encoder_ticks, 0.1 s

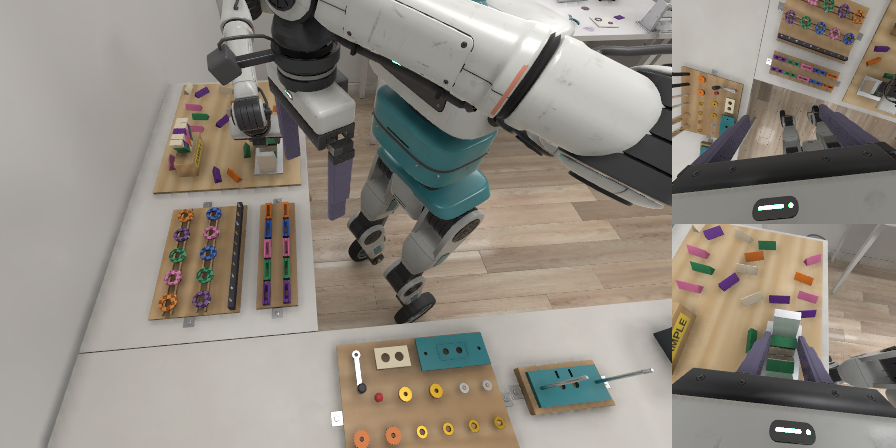R joints 94 34 -114 105 -89 106 6, 359 -289 908, -26 -56 -79, -90 43 0, 49. L joints 127 30 -99 94 -58 98 -117, 423 123 1169, 0 0 -100, 0 -100 0, 128. Torso joints 389. Base. Camera 569 419 1532, -30 -47 -83, -86 52 2
3114,2440,755,3246,1036,3256,2115,49,3490,2391,919,3117,1389,3157,721,128,389,0,0,2048

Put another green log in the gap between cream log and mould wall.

3135,2434,730,3245,1049,3235,2113,45,3491,2389,925,3110,1391,3167,719,128,384,0,0,2048
